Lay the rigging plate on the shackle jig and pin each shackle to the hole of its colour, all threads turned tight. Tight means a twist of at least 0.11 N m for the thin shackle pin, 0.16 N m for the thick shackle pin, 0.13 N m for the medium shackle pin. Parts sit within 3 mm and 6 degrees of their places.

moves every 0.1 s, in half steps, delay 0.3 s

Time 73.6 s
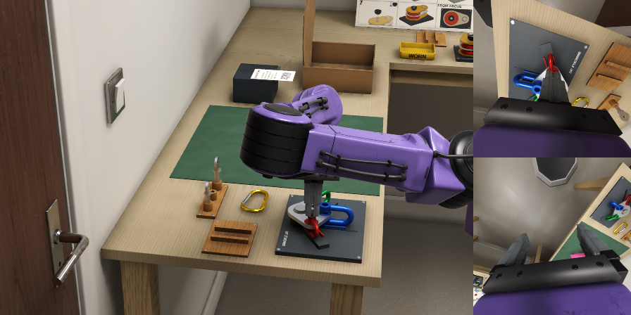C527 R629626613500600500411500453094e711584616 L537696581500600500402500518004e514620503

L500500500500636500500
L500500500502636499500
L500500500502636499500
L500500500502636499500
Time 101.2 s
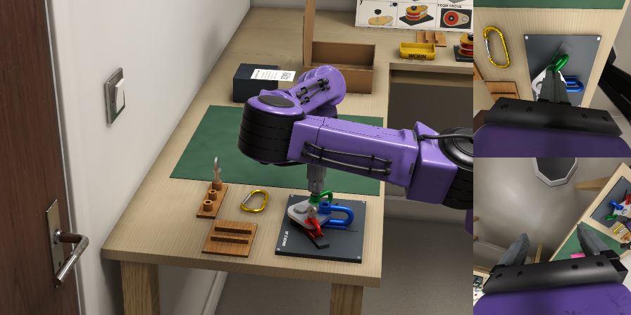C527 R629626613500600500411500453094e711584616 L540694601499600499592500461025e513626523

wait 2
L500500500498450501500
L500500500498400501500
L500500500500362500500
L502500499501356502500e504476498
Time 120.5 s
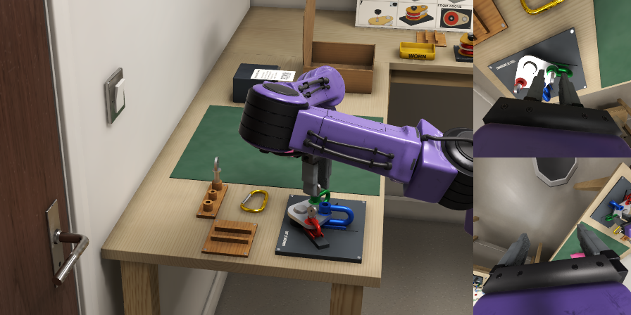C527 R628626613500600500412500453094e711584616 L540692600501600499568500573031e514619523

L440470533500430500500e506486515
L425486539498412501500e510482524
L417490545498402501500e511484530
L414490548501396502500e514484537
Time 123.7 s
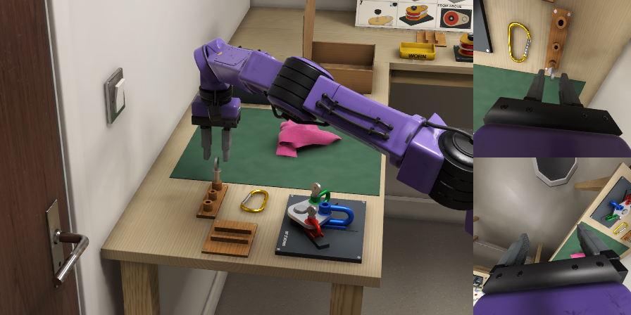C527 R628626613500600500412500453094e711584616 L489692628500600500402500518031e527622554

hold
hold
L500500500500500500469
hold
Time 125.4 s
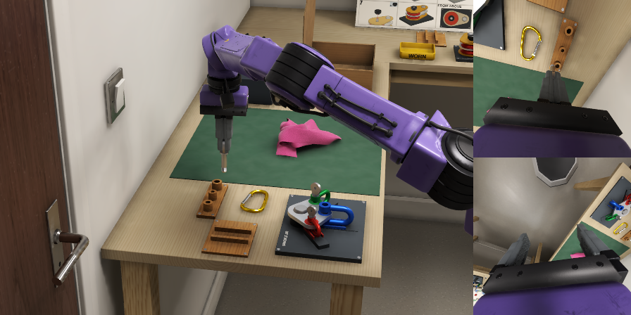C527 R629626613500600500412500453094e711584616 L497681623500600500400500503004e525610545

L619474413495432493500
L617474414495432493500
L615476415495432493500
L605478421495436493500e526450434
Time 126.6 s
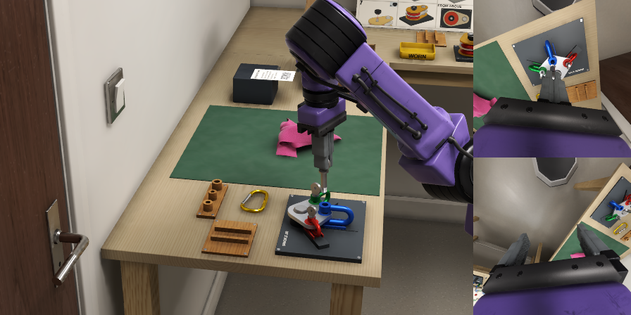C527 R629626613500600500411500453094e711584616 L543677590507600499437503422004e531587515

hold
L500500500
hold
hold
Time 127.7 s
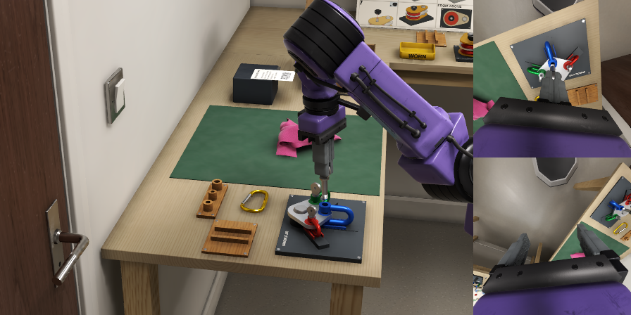C527 R629626613500600500412500453094e711584616 L543679590508600498438504422004e531587516

L502514499
L500514500
L502512499
L502512499e493506505
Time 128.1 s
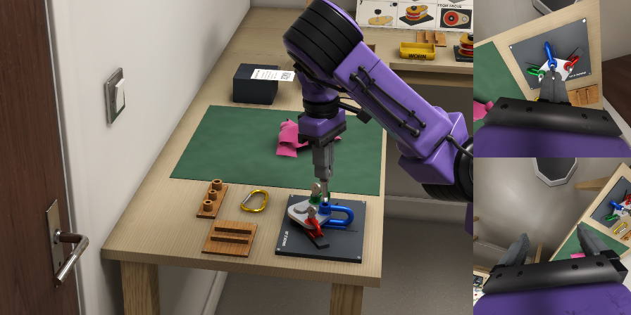C527 R629626613500600500411500453094e711584616 L543681590508600498438504422004e531587517

L502512499e493506505
L502512499e495506504
L502512499e498504505
L502510499502500504500e502500505
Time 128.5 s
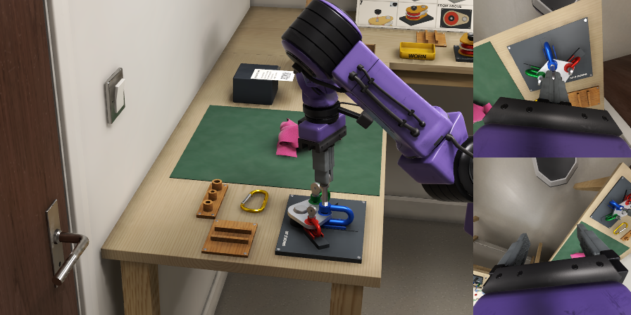C527 R629626613500600500412500453094e711583616 L543684590508600498438504422004e530588518

L504506500503500512500e512488508
L504506500503500516500
L504508500
L502512499
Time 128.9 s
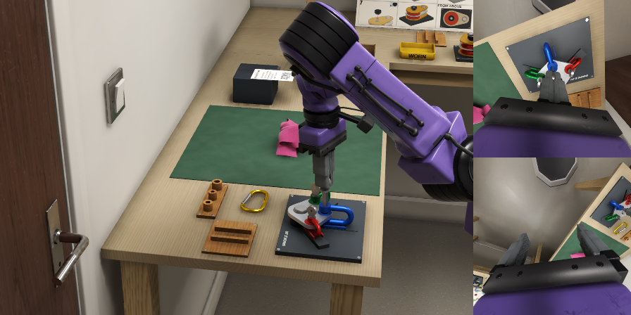C527 R628626613500600500411500453094e711584616 L543686590507600499438503422004e530588519

L500514500501500502500
L499514498
L500514500
L500512500
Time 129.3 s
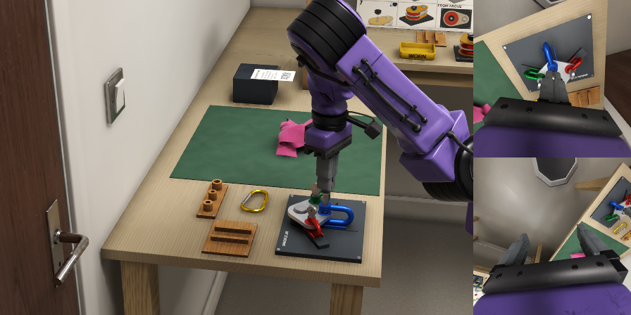C527 R629626613500600500412500453094e711584616 L544687590500600500438500422004e532586521

L500514500
L500512500
L500514500
hold
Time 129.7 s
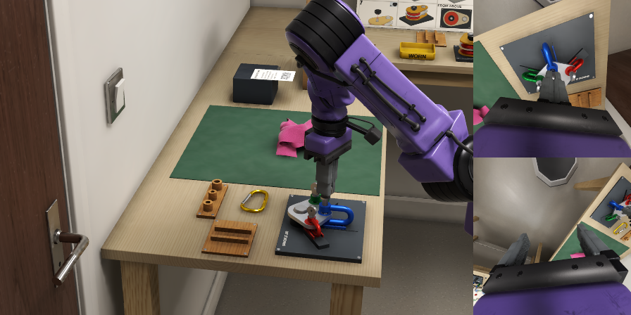C527 R629626613500600500412500453094e711584616 L544690590500600500438500422004e532587522

hold
hold
hold
L500506500500544500500e479522492
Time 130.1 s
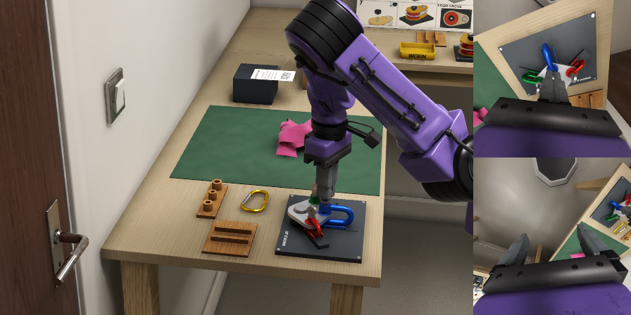C527 R629626613500600500412500453094e711584616 L544692590500600500438500422004e532587523

L500506500500588500500
L499506498500624500500e454552479
L497506499500630500500
L497506499500632500500e462554482
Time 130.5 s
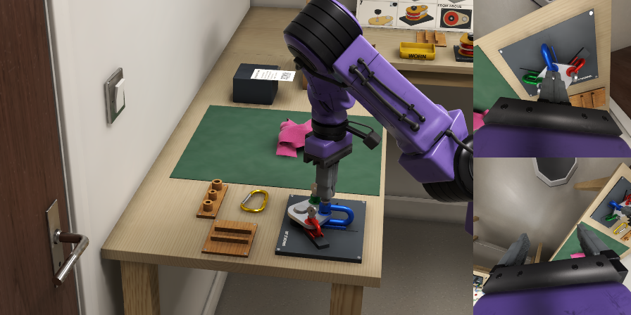C527 R629626613500600500412500453094e711584616 L544692590500600500428500430004e531588523

L498506501501630502500
L498506501501630502500e470550487
L498506501501632502500
L498506501500632500500e475546489
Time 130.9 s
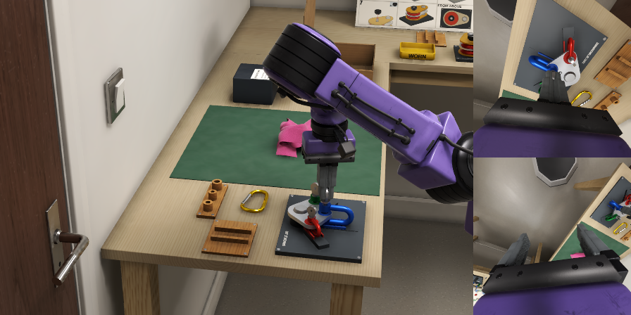C527 R629626613500600500411500453094e711584617 L544692590500600500400500501004e524596519

L498506501500632500500
L498506501501630502500
L498506501501630502500e483538492
L498506501501632502500
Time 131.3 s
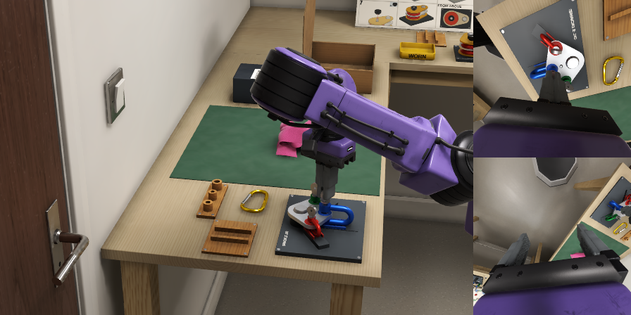C527 R629626613500600500412500453094e711584616 L544692590501600500439501579004e518606516

L498506501500632500500
L498506501500632500500
L498506501502630499500e490530493
L499506503502632499500
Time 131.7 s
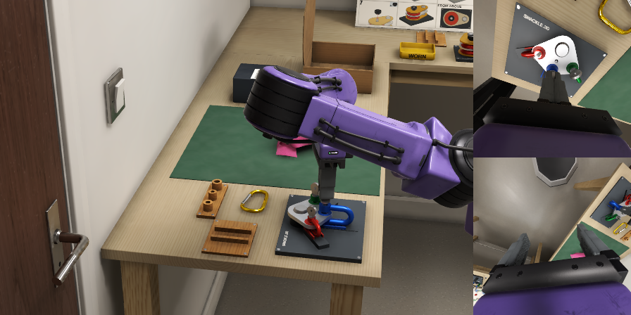C527 R629626613500600500412500453094e711584616 L544692589500600499514501599004e516612515

L499506503502632499500
L499506503502632499500e491530495
L499506503502630499500
L499506503502630499500
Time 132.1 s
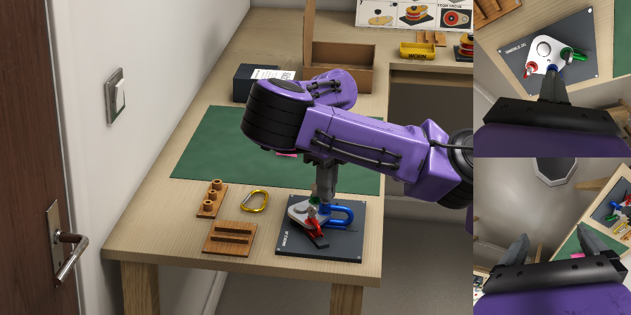C527 R629626613500600500412500453094e711584616 L544692589500600499574501567004e515615514

L499506503501624497500
L499506503499588498500
L499506503499544498531
hold
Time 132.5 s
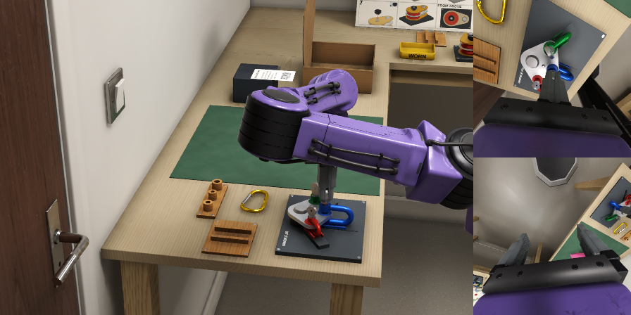C527 R629626613500600500412500453094e711583617 L544692589499600500599501485004e513620514

L501506502502502499500
L500500500
hold
hold
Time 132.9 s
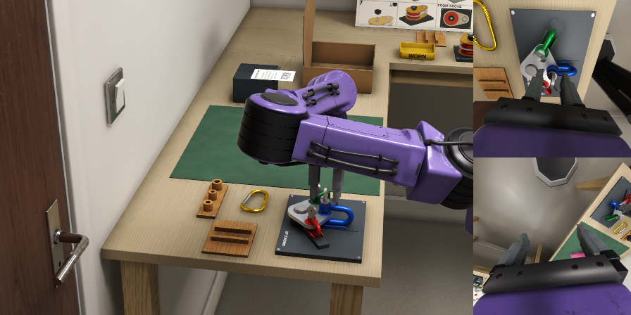C527 R629626613500600500411500453094e711584616 L544693590500600499594500466035e513620514

hold
hold
L500500500500450500500e502500504
L500500500500400500500
L500500500500362500500
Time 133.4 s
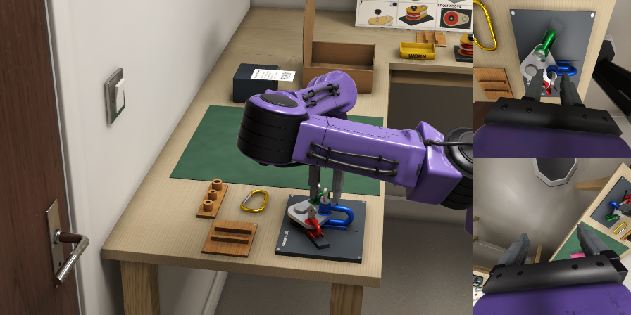C527 R629626613500600500411500453094e711583616 L544693590500600500594500466035e513620514

L500498500500354500500
L500498500500354500500e507478506
L500498500500354500500
L502500499500354500500
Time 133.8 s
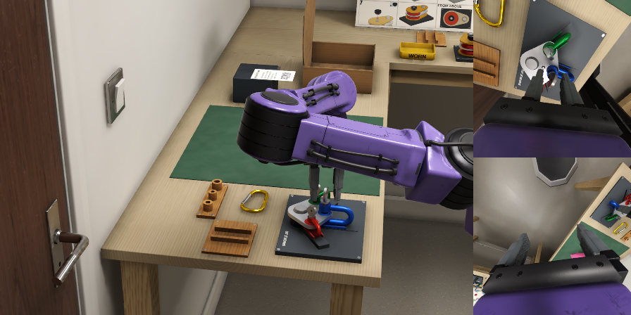C527 R629626613500600500412500453094e711584616 L544693590500600500597500523035e514618514

L502500499500354500500e510472507
L502500499500354500500
L500498500500354500500
L500498500500354500500e515464509
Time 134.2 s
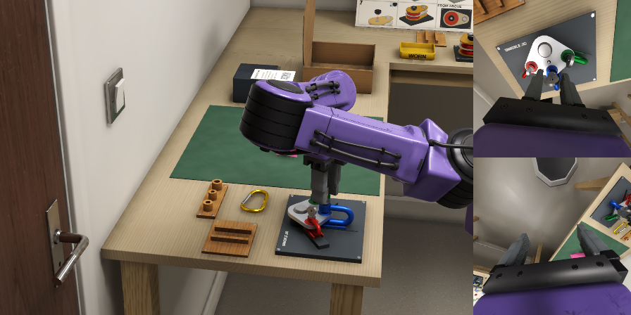C527 R629626613500600500412500453094e711584616 L544692590500600500552500585035e515615514

L500498500500354500500
L500500500500354500500e518462512
L500500500500354500500
L500500500500352500500e526456515
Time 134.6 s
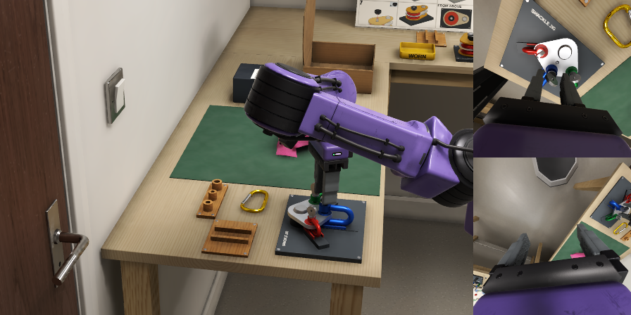C527 R629626613500600500412500453094e711584616 L544692590500600500455500589035e518607516

L500498500500352500500
L500498500500354500500e534450518
L500498500500354500500
L500500500500354500500e543448523
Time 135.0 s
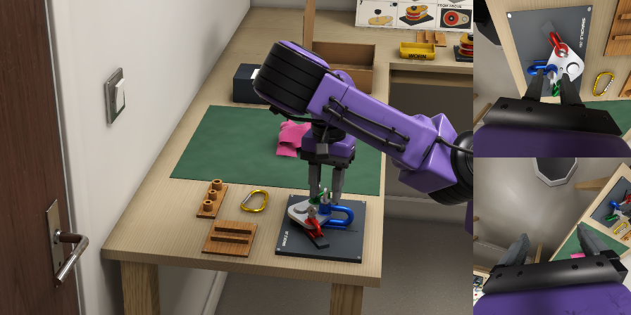C527 R629626613500600500412500453094e711584616 L544692590500600500405500531035e521601518

L500500500500354500500
L500498500500354500500e553448527
L500498500500354500500
L500498500500354500500e564450531
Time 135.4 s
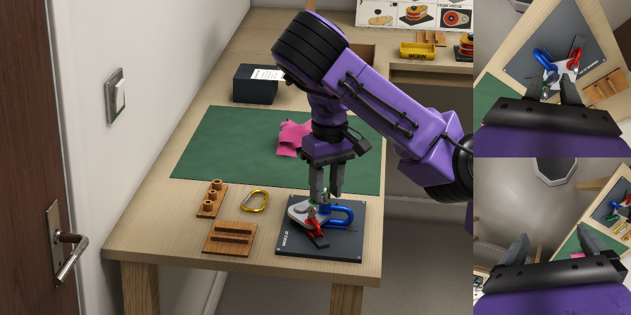C527 R629626613500600500412500453094e711584616 L544692590500600500423500436035e530589523

L500500500500354500500
L500500500500356500500e570460535
L500498500501364502500
L500498500503404501500
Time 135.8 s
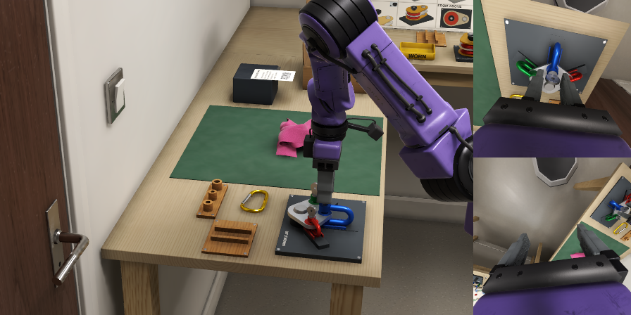C527 R629626613500600500411500453094e711584616 L544692590500600499503499400035e541580529

L499498498500452500465
hold
L499500498500500500500
L500502500
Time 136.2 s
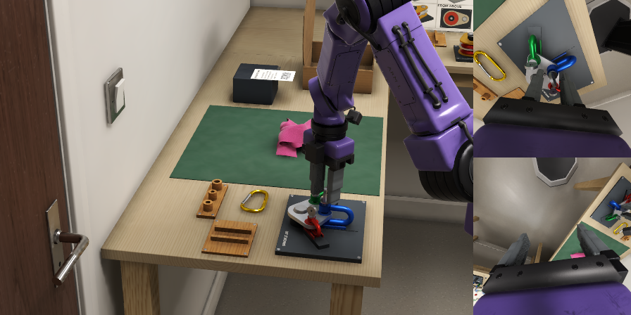C527 R629626613500600500411500453094e711584616 L544692590499600500567500426035e551575533

L500502500
hold
hold
hold
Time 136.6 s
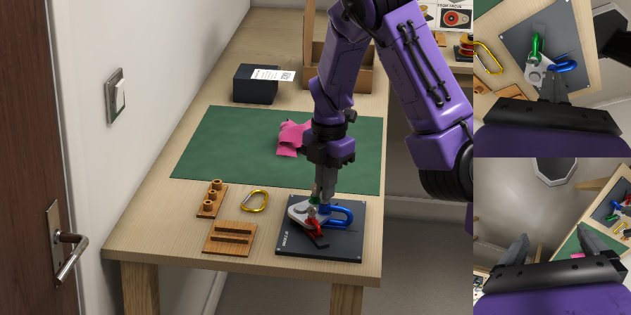C527 R629626613500600500412500453094e711584616 L544692590500600500571500430004e552575533

L500502500499546498500e468514486
L500502500499594498500
L500502500499630498500e425536463
L500502500499636498500
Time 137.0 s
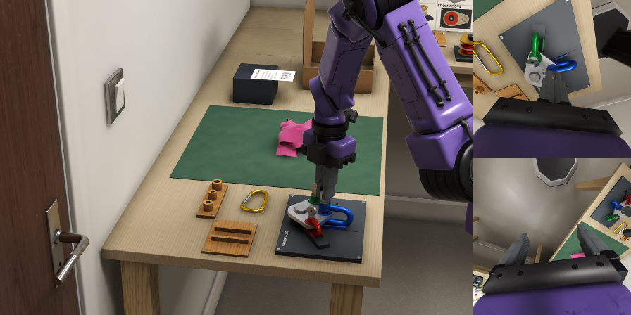C527 R629626613500600500412500453094e711584616 L544692590499600500571500430004e552575534

L500502500500636500500e426546465
L500502500500636500500
L500502500500638500500e433556466
L498502501499638498500
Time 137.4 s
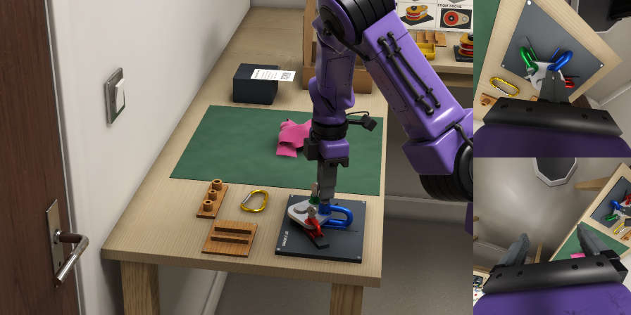C527 R629626613500600500411500453094e711584616 L544692590500600500504500400004e539581527

L498502501499638498500
L498502501500636500500e453556477
L498502501500636500500
L498502501500636500500e461556480
